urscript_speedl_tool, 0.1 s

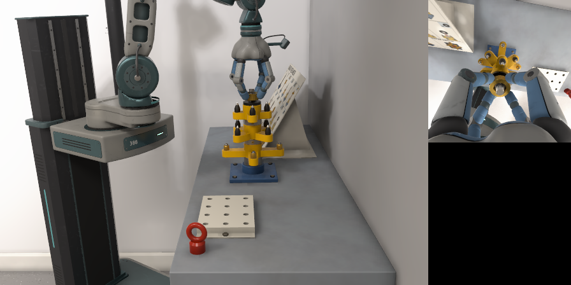R 98 230 1248, -1 100 0, -64 0 -77, 38, tips 0 -28 157, 29 0 157, 0 29 157, -28 0 157. Base. Camera 482, -1 29 96, 100 4 0

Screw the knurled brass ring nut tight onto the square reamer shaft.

speedl(in_tool([0.000, 0.008, 0.002, 0.04, -0.01, 0.89]), a=5)
rq_move(218)
set_thumb([0.000, -0.069, 0.029])
set_index([0.101, -0.010, 0.050])
set_middle([-0.010, 0.111, 0.060])
set_ring([-0.109, -0.010, 0.049])
set_base([0.000, 0.000, 0.00])
